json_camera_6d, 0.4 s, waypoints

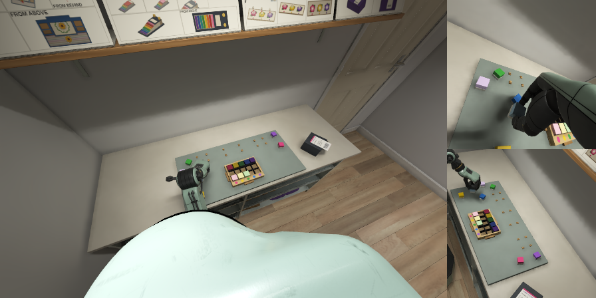R -125 150 803, 0 61 79, 17 -78 60, 15, tips 20 31 148, 21 77 149, 8 53 83, -13 48 74. Base. Camera 826, 0 -61 -79
{"arm": {"position": [-0.125, 0.150, 0.803], "rotation": [-0.986, -0.129, 0.104, 0.166, -0.782, 0.601], "gripper": 0.015, "thumb": [0.020, 0.031, 0.148], "index": [0.021, 0.077, 0.149], "middle": [0.008, 0.053, 0.083], "ring": [-0.013, 0.048, 0.074]}, "base": [0.000, 0.000, 0.000]}

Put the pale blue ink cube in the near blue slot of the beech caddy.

{"arm": {"position": [-0.046, 0.136, 0.812], "rotation": [-0.999, -0.020, 0.026, 0.032, -0.791, 0.610], "gripper": 0.000, "thumb": [0.020, 0.043, 0.145], "index": [0.022, 0.066, 0.147], "middle": [0.008, 0.053, 0.078], "ring": [-0.013, 0.050, 0.069]}, "base": [0.000, 0.000, 0.000]}
